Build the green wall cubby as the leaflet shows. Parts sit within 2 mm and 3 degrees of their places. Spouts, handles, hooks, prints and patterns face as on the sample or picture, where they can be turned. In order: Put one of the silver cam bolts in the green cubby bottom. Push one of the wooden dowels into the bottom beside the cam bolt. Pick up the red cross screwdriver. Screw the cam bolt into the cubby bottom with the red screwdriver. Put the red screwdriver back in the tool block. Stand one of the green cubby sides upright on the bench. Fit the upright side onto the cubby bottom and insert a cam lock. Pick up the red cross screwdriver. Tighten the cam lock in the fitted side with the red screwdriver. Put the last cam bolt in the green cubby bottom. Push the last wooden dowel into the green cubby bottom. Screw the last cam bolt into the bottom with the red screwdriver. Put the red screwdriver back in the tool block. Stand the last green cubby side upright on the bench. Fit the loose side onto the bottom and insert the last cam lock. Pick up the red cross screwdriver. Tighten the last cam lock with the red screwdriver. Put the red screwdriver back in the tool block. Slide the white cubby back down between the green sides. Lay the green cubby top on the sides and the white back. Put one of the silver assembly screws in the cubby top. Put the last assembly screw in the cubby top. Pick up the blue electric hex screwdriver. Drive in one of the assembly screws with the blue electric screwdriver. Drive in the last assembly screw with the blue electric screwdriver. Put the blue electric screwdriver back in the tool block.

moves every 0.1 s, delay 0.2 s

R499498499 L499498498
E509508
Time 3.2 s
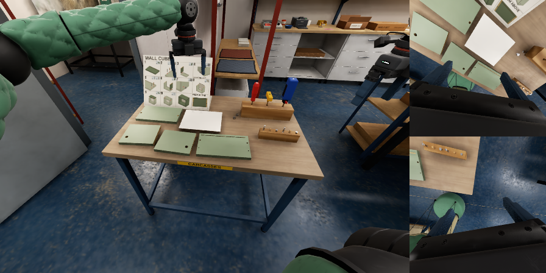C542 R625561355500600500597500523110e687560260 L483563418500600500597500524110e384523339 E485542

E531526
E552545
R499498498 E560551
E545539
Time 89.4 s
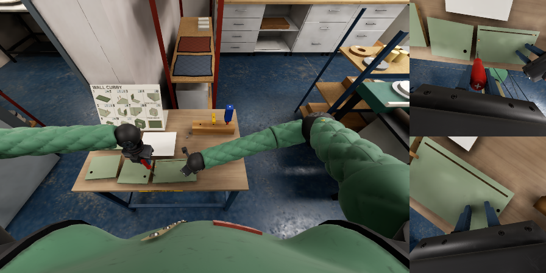C555 R474709344471592526568500574030e607616342 L429669334500600500599500485027e316576294 E500554

L501507499500513500500
L501507499501512500500
L501507498501512499500
L501507499501512499500
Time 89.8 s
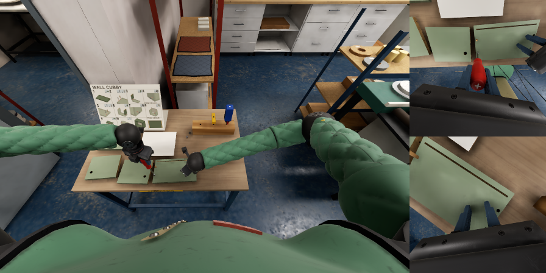C555 R474709344471592526568500574030e607616341 L429669334500600500595500470027e316575295 E500554

L501507499500512500500
L501507499500512500500
R501510499 L501507499501512500500
L501507499501513500500
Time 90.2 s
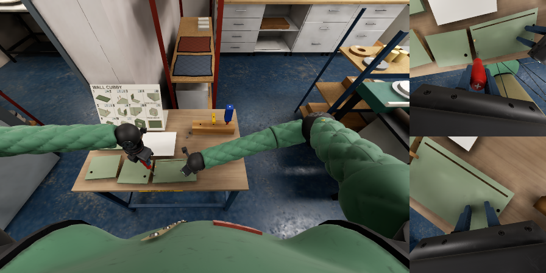C555 R474709344471592526568500574030e607616341 L429669334500600500589500455027e316574295 E500554

L501507499500513500500
L501507499500512499500
L501507498501512499500e502500503
R501499499500500500500 L501499499500499500500e501501502
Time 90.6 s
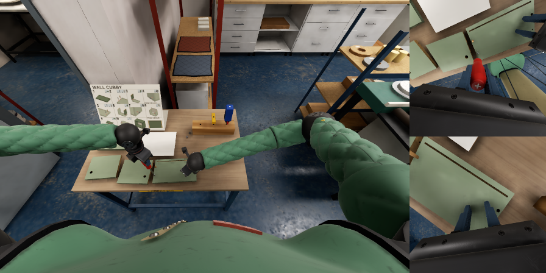C555 R474709344471592527568500574030e607616341 L429669334500600500582500443027e316574295 E500554

hold
hold
hold
R501499498
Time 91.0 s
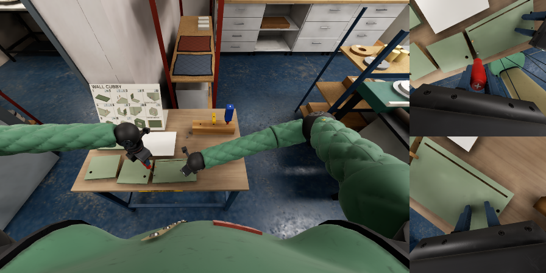C555 R474708342471592526568500574030e608616340 L429668333500600499582499442027e317573294 E500554

hold
R501498499 L501498499
R501498499 L501496499
R502496498 L501494499500499500500
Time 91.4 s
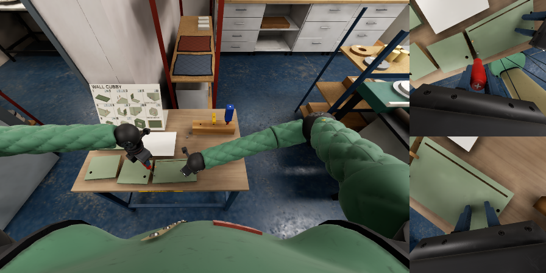C555 R474708342471592526568500574030e608616340 L429668333500600500582500442027e317574294 E500554

R502493497 L502491499
R502489498 L505486504500501500500
R502486498 L510482510500503500500
R502487498 L521486524500508500500
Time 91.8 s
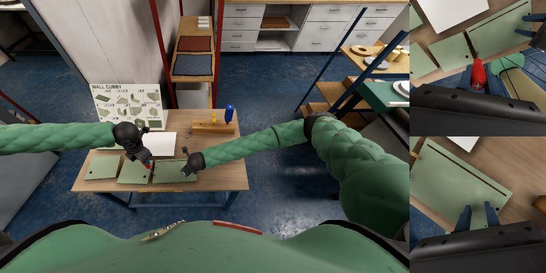C555 R475706342471592526568500574030e609615340 L430666333500600500582500443027e317573294 E500554

R501490499 L532492539500514500500
R501495500 L537497546500516501500e535505555
L539497549501517500500e536502553
L539496547501517500500e536502548
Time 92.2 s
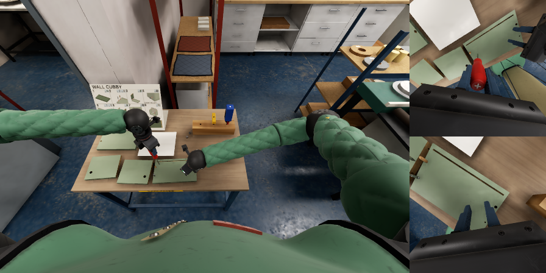C555 R475702342471592526568500573030e610613341 L442661349500600499570500429027e327574311 E500554

L537496545501516500500e537503544
L539495547501517500500e540502544
L539496547501517500500e542501542
L538496547501517500500
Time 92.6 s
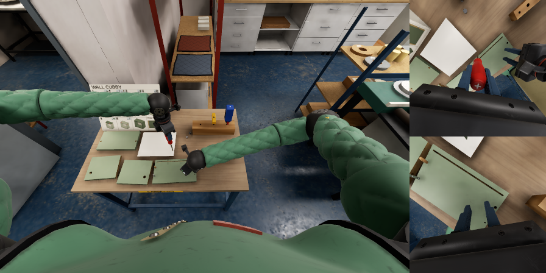C555 R474702341471592526568500573030e609613340 L458660369500600500550500413027e343574330 E500554

L538497547501517500500
L539496548501517500500
L539496547501517500500e547500533
L536496544501516500500e545499529
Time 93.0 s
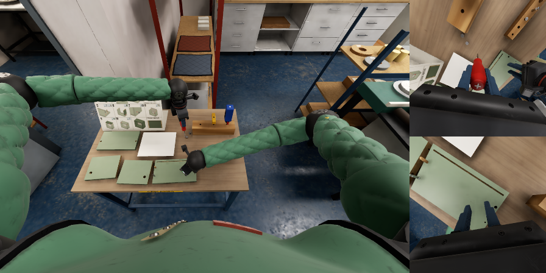C555 R474702341471592526568500574030e609613340 L475659390500600500526500403027e361574345 E500554

L534496542501515500500e545501526
L528497534501512500500e538502520
L521497525501509499500e531503515
L513497515500506499500
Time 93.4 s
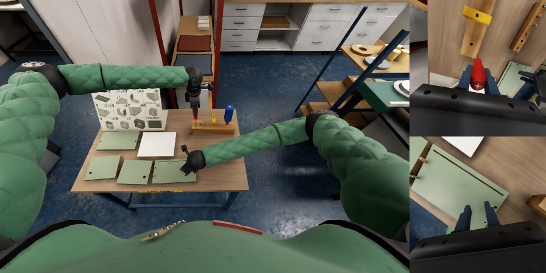C555 R474702341471592526568500574030e608613340 L489658407499600500504500400027e378573355 E500554

R500499499 L506498508500503500500
L502499502
hold
hold
